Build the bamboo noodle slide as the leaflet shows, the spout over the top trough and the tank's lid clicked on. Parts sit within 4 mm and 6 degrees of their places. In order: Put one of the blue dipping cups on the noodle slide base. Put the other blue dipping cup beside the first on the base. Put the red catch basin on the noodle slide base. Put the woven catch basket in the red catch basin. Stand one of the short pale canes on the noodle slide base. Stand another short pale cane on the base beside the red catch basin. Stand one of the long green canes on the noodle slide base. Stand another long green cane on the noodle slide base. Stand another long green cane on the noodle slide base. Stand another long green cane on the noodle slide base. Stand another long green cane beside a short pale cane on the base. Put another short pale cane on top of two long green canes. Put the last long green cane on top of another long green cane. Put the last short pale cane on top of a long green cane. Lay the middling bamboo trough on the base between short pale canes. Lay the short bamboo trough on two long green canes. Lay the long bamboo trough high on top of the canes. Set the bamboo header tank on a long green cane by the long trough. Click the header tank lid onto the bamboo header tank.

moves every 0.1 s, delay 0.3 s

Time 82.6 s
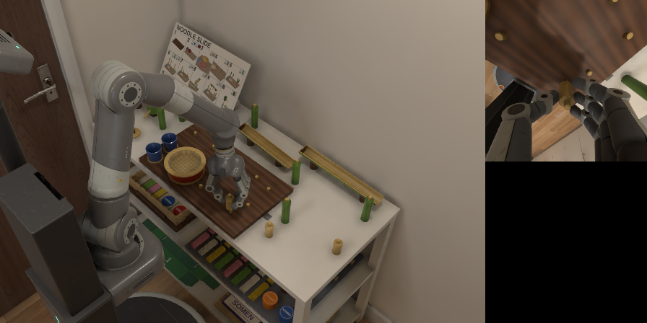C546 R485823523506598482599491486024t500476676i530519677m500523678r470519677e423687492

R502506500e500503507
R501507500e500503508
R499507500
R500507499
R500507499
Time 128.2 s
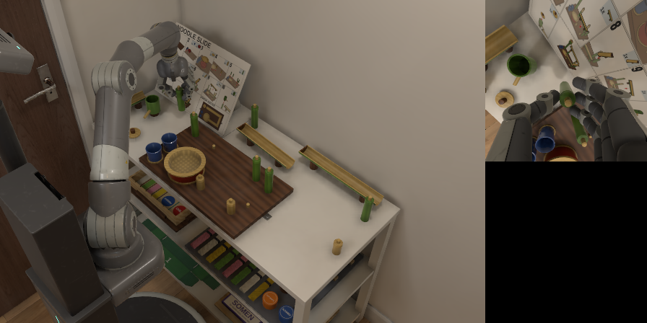C546 R437806644507598518599491510024t500477676i530520677m500524678r470518678e409717538

R519475474t500506498m500494498
R525481465t500507498i500498499r500498499
R529487460m500494498
R532491458t500505499i500499500r500499500
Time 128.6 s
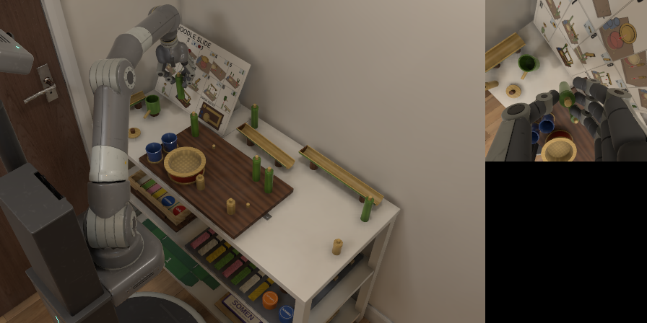C546 R440789639507598518599491510024t500476676i530520677m500524678r470519677e410708530

R532496457m500493498
R531499457
R530503457t500504499m500494499
R530508459t500503499i500501500m500495499r500501500
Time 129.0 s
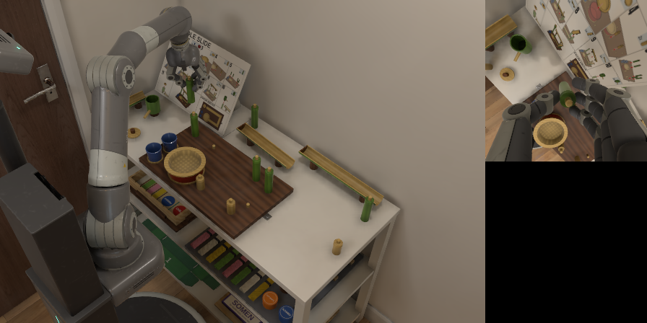C546 R451784624507598519599491510024t500477676i530519677m500524678r470517677e413700519

R525515467t500502499
R518523476t500501499
R509532487i500501500r500501500
R504539495t500502499
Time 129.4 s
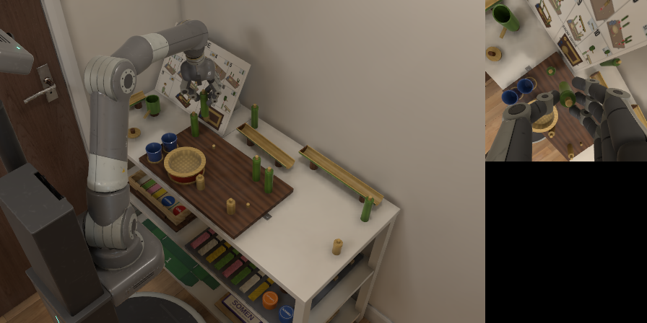C546 R464785605507598519599491510024t500477676i530519677m500524679r470517677e416692507

R501540499t500504499m500494498
R500535500t500506498i500499500r500499500
R500525499m500494498
R500517499t500506498r500498500
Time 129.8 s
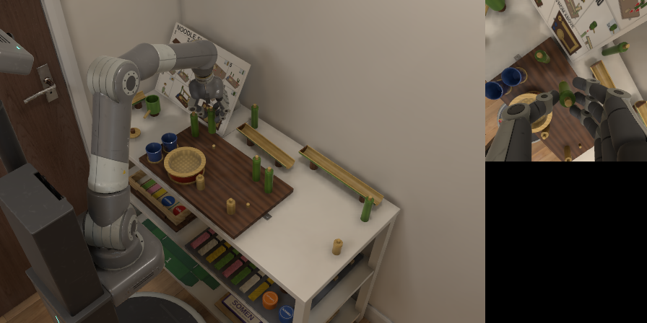C546 R469799598507598518599491510024t500476676i530520677m500524678r470519677e418693507

R500508500
Rt500505499
hold
Rt500504499r500501500
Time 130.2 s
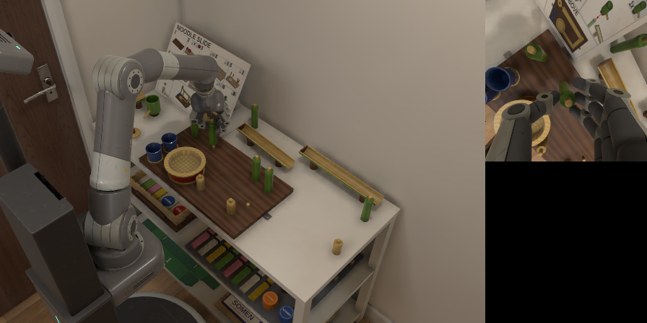C546 R469811598507598518599491510024t500477675i530519677m500524678r470517677e419695512

Rm500494498
Rt500503499m500495499
Ri500501500r500501500
R500502499t500502499
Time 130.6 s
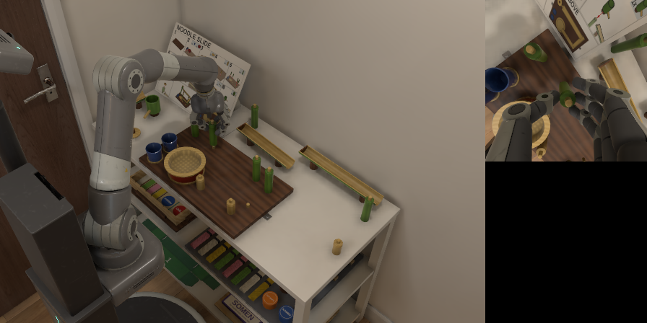C546 R469811598507598518599491510024t500477676i530519677m500524678r470517677e419695512

R500504499m500494498
R500505500
R500506500t500504499
R500507500t500505499i500499500m500494498r500499500
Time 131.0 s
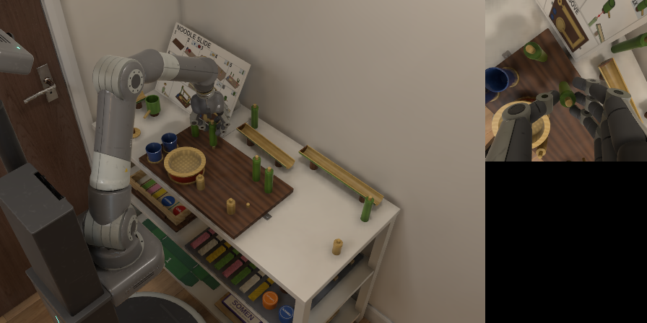C546 R469812598507598518599491510024t500476676i530520677m500524678r470518677e420696512

R501508500t500506499
R500508499
R500506499
R500503500t500504499
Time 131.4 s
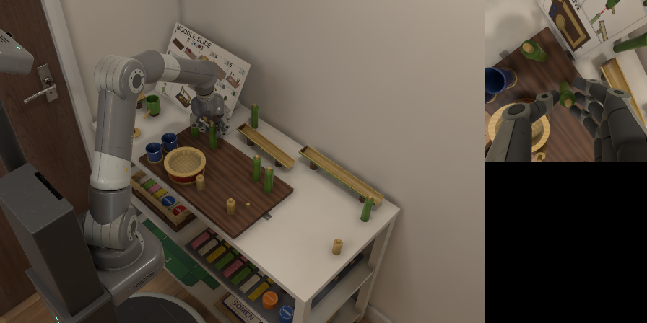C546 R469815598507598518599491510024t500477676i530519677m500524678r470518677e420697513

Rt500502499i500501500m500495499r500501500
hold
Rt500501499
Rm500497499
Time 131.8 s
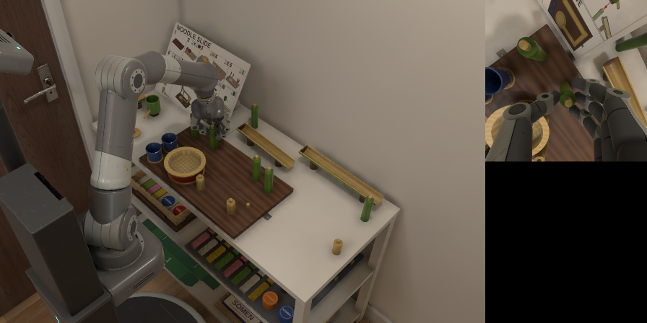C546 R469817598507598518599491510024t500476676i530520677m500524678r470518677e420697514

R500500500t500501500m500499500
R500499500t500499500m500501500
Rt500498500i500502500m500502500r500502500
R500497500t500497500i500504500m500504500r500504500
R500493500t500496500i500505500m500505500r500505500
R500487500t500491500i500509501m500508500r500511501
R501479500i500508501m500504500r500510501
R502472502i500507501
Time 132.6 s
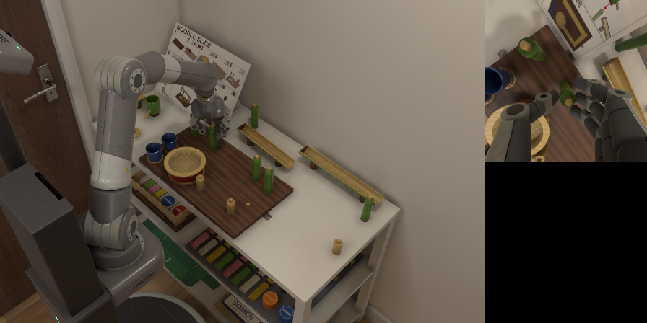C546 R469816598507598518599491510030t500474676i530522677m500527679r470521677e420697514

R508471507501499500500r500504500
R516474514504498501500i500502500
R525480521506498501500
R532485527508497501500
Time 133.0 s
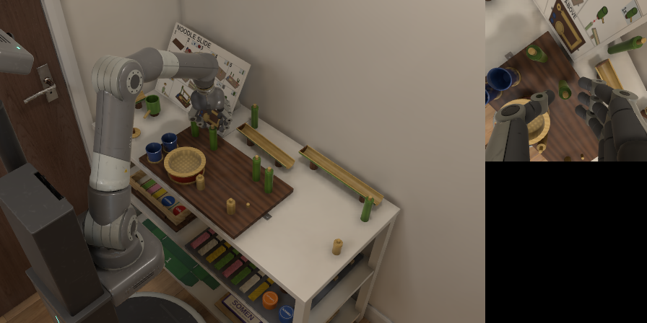C546 R471804599507598519599491510043t500466676i530531678m500532679r470531678e419694510

R535490531509497502500
R537494532510497502500
R537498532510496502500
R536502532510496502500e528521517
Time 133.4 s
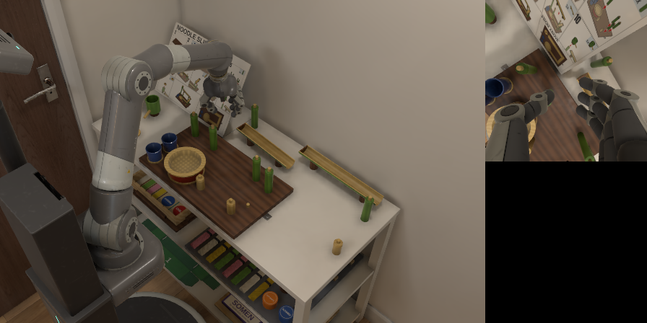C546 R484797610504595529599492513043t500466676i530532678m500532679r470532678e427698514

R536507531511497502500
R534511529510497502500
R527517523508498502500
R518522516506499501500
